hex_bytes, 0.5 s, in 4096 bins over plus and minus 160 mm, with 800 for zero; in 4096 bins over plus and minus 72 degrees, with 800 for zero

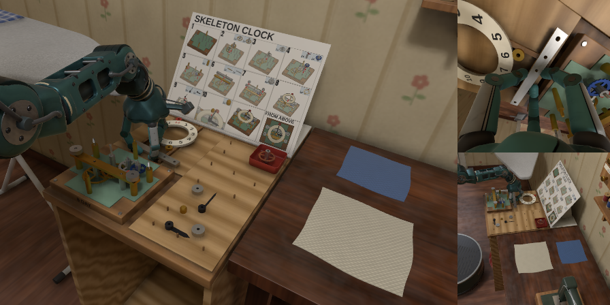R -146 479 658, 1 100 0, -53 1 -85, 26, tips 0 -21 153, 19 11 153, -19 11 153. Base. Camera 1263, 5 58 81, 100 -9 0

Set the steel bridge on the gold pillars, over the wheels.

7FF7F3773800800800F0B8008127F38077FD7FF8037FF7F2800800800
